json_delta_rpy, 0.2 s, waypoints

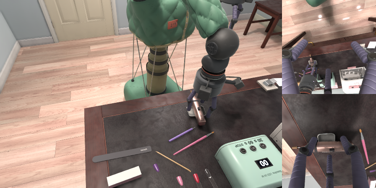R 660 -279 37, 0 0 -100, 100 5 0, 62. L 492 -57 207, 0 0 -100, 0 100 0, 102. Camera 916 -652 514, -62 34 -71, 49 87 -1

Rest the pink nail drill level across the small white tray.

{"right": {"position": {"x": -0.1, "y": -0.1, "z": 80.0}, "rotation": {"roll": 0.0, "pitch": -0.6, "yaw": 0.7}}, "left": {"position": {"x": -0.5, "y": 0.1, "z": 0.0}, "rotation": {"roll": -0.1, "pitch": -0.1, "yaw": 0.0}}}
